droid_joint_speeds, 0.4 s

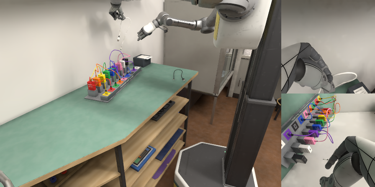R joints 15 59 -17 119 51 -45 -50, 663 -366 1072, 73 -21 -65, 27 96 0, 10, tips 15 32 134, 16 70 136, 7 47 81, -11 44 72. L joints 99 18 -84 66 93 -35 62, 744 -241 1228, -23 -53 -82, -93 38 1, 0, tips 19 -48 124, 19 -59 125, 7 -48 68, -11 -47 60. Torso joints 849. Base. Camera 151 986 1373, 32 -82 -48, -94 -34 -4

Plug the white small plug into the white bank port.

[0.37, -0.32, -0.33, -0.11, -0.21, -0.13, 0.04, 0.90, 0.000, 0.000, 0.000, 0.000, 0.000, 0.000, 0.000, 0.000, 0.000, 0.000, 0.000, 0.000, -0.06, -0.13, 0.18, -0.39, 0.20, -0.14, -0.45, 1.00, 0.000, 0.000, 0.000, 0.000, 0.000, 0.000, 0.000, 0.000, 0.000, 0.000, 0.000, 0.000, 0.000, 0.000, 0.000, 0.000]
